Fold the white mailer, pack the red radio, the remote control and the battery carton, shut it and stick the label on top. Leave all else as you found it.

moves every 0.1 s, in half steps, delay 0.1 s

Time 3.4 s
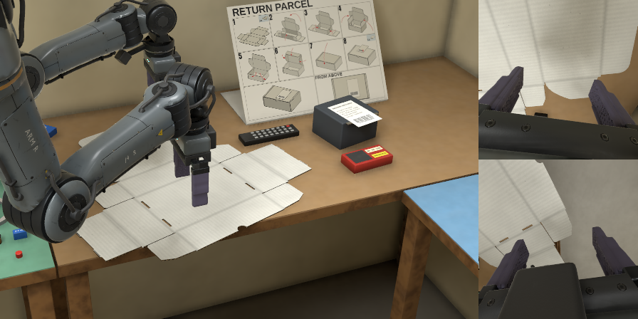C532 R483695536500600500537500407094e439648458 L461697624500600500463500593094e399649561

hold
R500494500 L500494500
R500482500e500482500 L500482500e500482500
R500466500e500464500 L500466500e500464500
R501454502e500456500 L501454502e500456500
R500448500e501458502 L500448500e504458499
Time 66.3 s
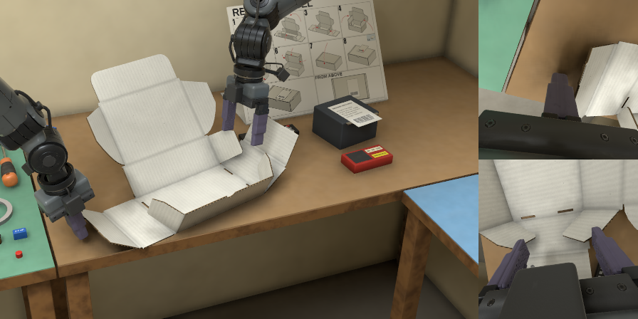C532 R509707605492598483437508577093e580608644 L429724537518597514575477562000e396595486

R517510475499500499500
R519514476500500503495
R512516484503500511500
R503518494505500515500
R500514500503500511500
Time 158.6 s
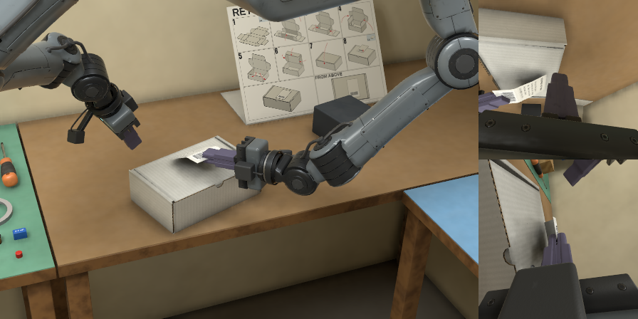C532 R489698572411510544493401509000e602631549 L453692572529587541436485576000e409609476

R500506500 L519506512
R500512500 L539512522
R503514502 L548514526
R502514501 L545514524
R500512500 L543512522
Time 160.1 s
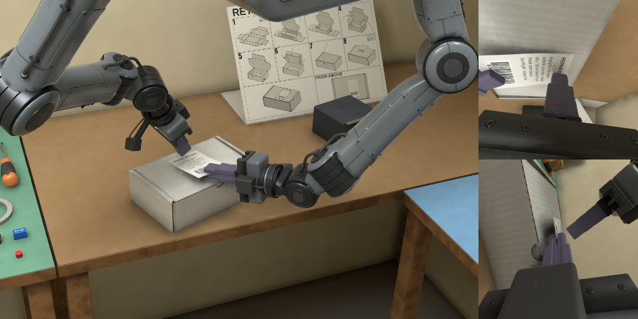C532 R490706571411514543491401512000e597632548 L477705586529587541436485576000e424624491

L500516500
L499512502
L499510502
hold
L500508500
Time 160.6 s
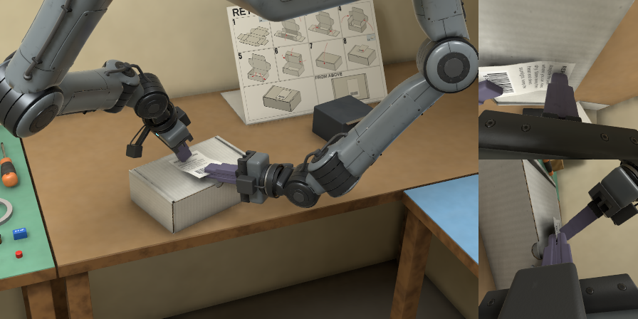C532 R490706571411514544490401512000e598632548 L477707586529587541437485576000e425625491

hold
hold
R500496500500500500511
R501492498
R512492484
R526496469498500499516
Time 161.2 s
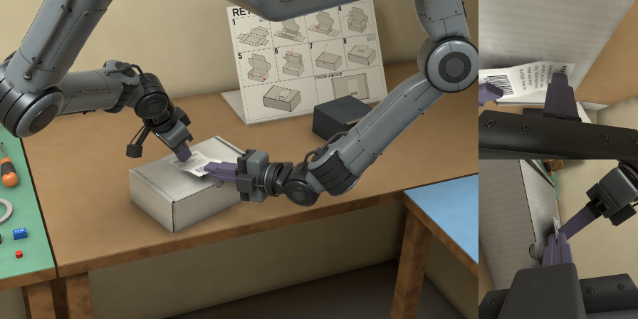C532 R490705571411514544490401511006e598632548 L477707586529587541437485576000e425625491

R534494461
R541486456497500498522
R550464440494500495500
R558452433492502491500 L500506500500500500500
R538466456 L505492494e491494498
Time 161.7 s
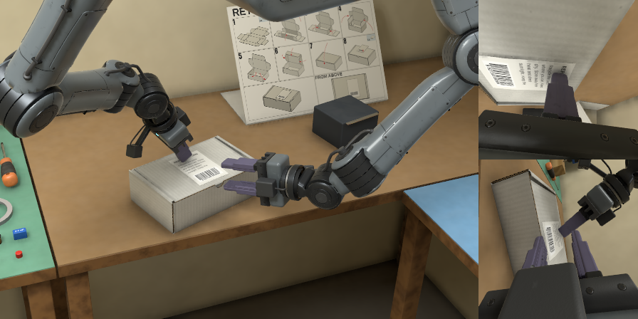C532 R501699557412519543487402515038e608627543 L477707586529587541436485576000e425625491

R512486487498500499500 L511480486
L520482473
L533498462
R501502498 L527510468
L508514489
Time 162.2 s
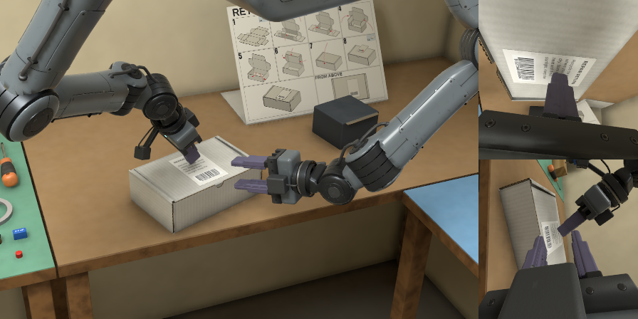C532 R505696553412521543485403517038e614622541 L483705579529587541437486576000e424624487

L499516502
L502516501
L502510497
L502504497
L507490490
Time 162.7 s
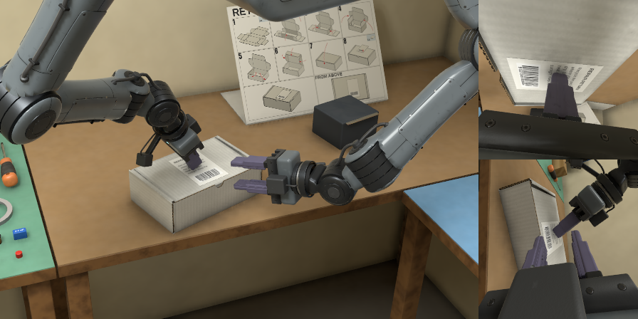C532 R504696553412521543485403517038e614623541 L483708579529586541436485576000e425625486

L515478484
L524482471
L532498461
L524510471
L508516489
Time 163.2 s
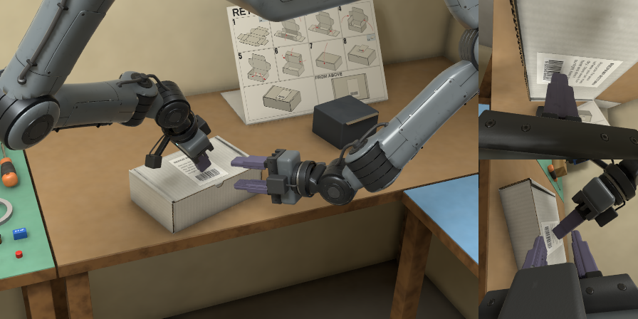C532 R505696553412521543485403517038e614623541 L489706572529587541436486576000e425624482

L502516501
L500518500
hold
hold
hold
R501496498500500500504 L492456491500500500510
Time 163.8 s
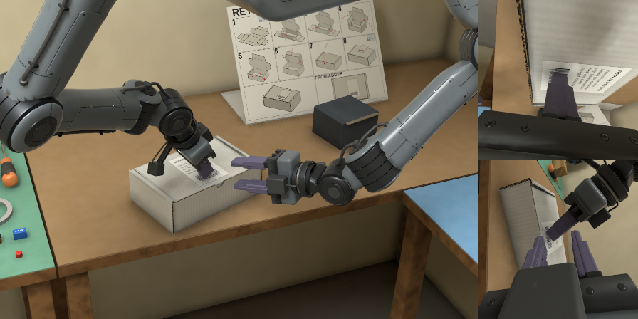C532 R504696553412521543485403517038e614623541 L489708571529586541436485576000e426625481

R504490495500500500509 L481408478500500500521
R502488494 L455406454
R504488495500500500514 L433428430500500500535
R502488494 L425438416e435410426
R502488494500500500504 L424440415500500500524
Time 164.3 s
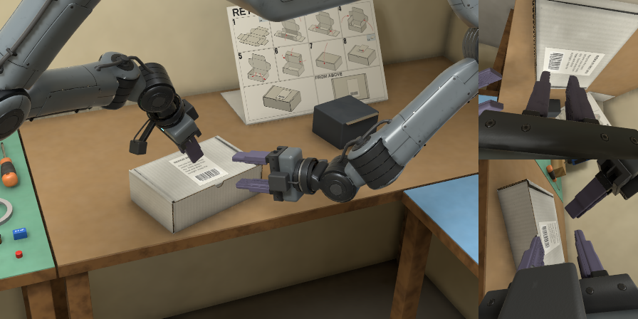C532 R505694553412521543485403517052e615621541 L480690562529586541436485576032e416615470

R502488497 L422440417
R504490495 L429446422
L456466452
L486488485
hold
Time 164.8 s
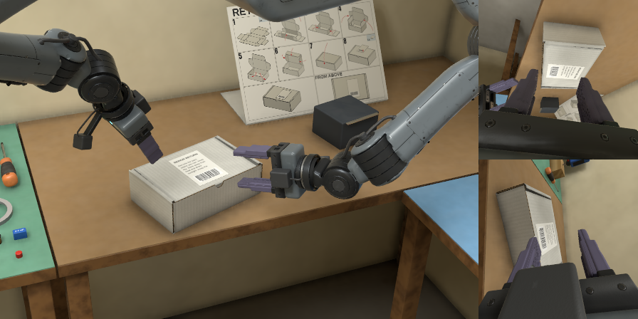C532 R506691551412521543485403517056e617620541 L462676541528587541436485576056e404587453

R502500501 L500500500
hold
hold
hold
L498500499
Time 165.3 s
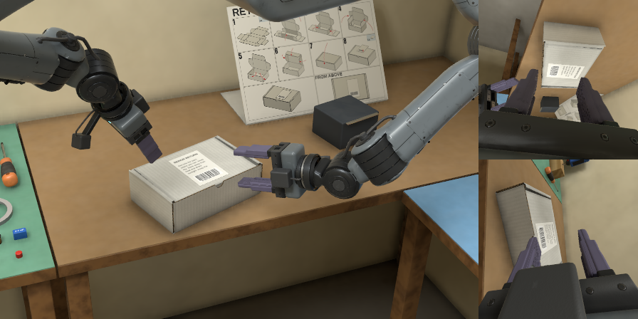C532 R506691552412521543485403517056e617620541 L462676541529586541436485576056e404587452

hold
hold
hold
hold
hold
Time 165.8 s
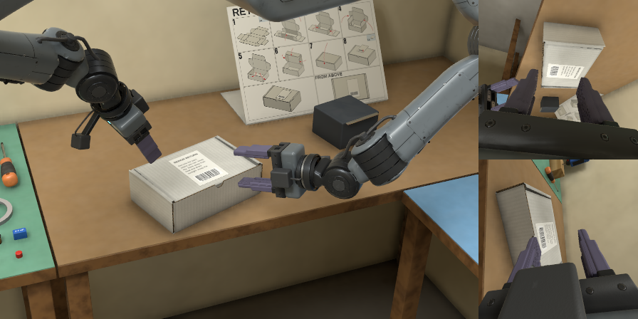C532 R506691551412521543485403517056e617620541 L462676541529586541436485576056e404587452

hold
hold
hold
hold
hold
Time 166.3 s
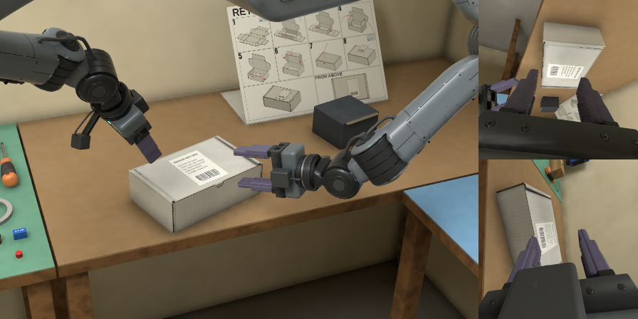C532 R506691551412521543485403517056e617620541 L462676541529586541436485576056e404587452

done
